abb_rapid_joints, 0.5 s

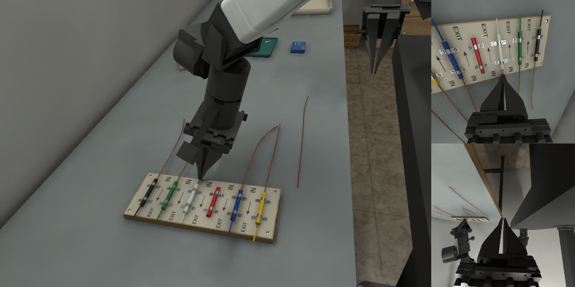R joints 6 -23 151 41 43 -74, 224 -185 880, 4 74 -67, -100 8 3, 4. L joints 27 38 91 36 98 -61, 488 150 827, 28 0 -96, 96 6 28, 1. Camera 290 520 1214, 32 -72 -61, -94 -33 -10
T_ROB_R: MoveAbsJ [6.3,-22.8,151.0,41.3,42.6,-73.5], vmax, fine, tool0;
T_ROB_R: g_MoveTo 3.5;
T_ROB_L: MoveAbsJ [27.0,37.6,91.3,36.4,97.6,-60.8], vmax, fine, tool0;
T_ROB_L: g_MoveTo 0.8;

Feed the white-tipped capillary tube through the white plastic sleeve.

T_ROB_L: MoveAbsJ [26.4,37.0,92.3,35.9,97.4,-61.4], vmax, fine, tool0;
T_ROB_L: g_MoveTo 15.8;
